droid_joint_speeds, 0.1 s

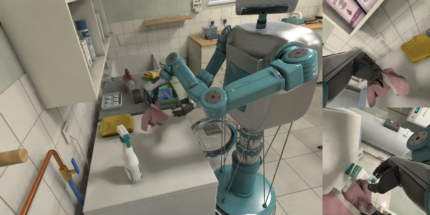R joints 28 11 -56 125 -5 -63 -46, 445 54 1062, 93 -1 -38, 1 100 -1, 30, tips 16 24 125, 21 70 125, 4 69 125. L joints 74 2 -69 89 18 -106 79, 546 -11 1084, 17 4 -98, -95 -25 -18, 0, tips 12 -39 125, 21 -49 125, 4 -51 125. Torso joints 377. Base. Camera 584 782 1555, -9 -84 -53, -98 17 -10

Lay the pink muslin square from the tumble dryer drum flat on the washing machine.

[0.09, 0.01, 0.05, -0.27, 0.11, 0.23, 0.00, 0.69, -0.009, -0.028, 0.005, 0.000, 0.000, 0.000, 0.000, 0.000, 0.000, 0.00, 0.00, 0.00, 0.00, 0.00, 0.00, 0.00, 1.00, 0.000, 0.000, 0.000, 0.000, 0.000, 0.000, 0.000, 0.000, 0.000, 0.000, 0.000, 0.000, 0.00]
